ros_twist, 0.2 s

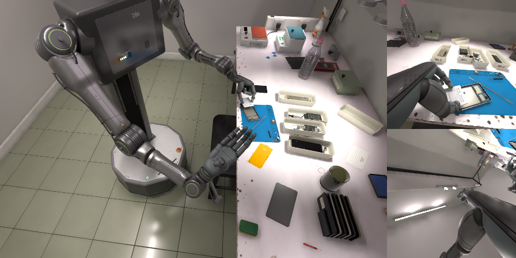R 738 -53 1073, 20 11 97, 6 99 -13, 114, tips 18 -44 125, 25 155 125, 5 154 126, -15 155 122, -37 148 100. L 508 443 792, 51 -36 -78, -57 -82 1, 23, tips 18 -28 148, 18 -85 149, 8 -54 74, -12 -51 67, -26 -50 60. Camera 912 -456 1658, -44 47 -77, 74 67 -1

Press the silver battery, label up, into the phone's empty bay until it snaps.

right_twist: {linear: {x: 0.000, y: 0.000, z: 0.000}, angular: {x: 0.00, y: 0.00, z: 0.00}}
right_gripper: {position: 0.114}
right_thumb: {thumb_x: 0.000, thumb_y: 0.000, thumb_z: 0.000}
right_index: {index_x: 0.000, index_y: 0.000, index_z: 0.000}
right_middle: {middle_x: 0.000, middle_y: 0.000, middle_z: 0.000}
right_ring: {ring_x: 0.000, ring_y: 0.000, ring_z: 0.000}
right_little: {little_x: 0.000, little_y: 0.000, little_z: 0.000}
left_twist: {linear: {x: 0.075, y: -0.053, z: -0.017}, angular: {x: 0.00, y: 0.01, z: -0.04}}
left_gripper: {position: 0.008}
left_thumb: {thumb_x: 0.000, thumb_y: 0.000, thumb_z: 0.000}
left_index: {index_x: 0.000, index_y: 0.000, index_z: 0.000}
left_middle: {middle_x: 0.000, middle_y: 0.000, middle_z: 0.000}
left_ring: {ring_x: 0.000, ring_y: 0.000, ring_z: 0.000}
left_little: {little_x: 0.000, little_y: 0.000, little_z: 0.000}
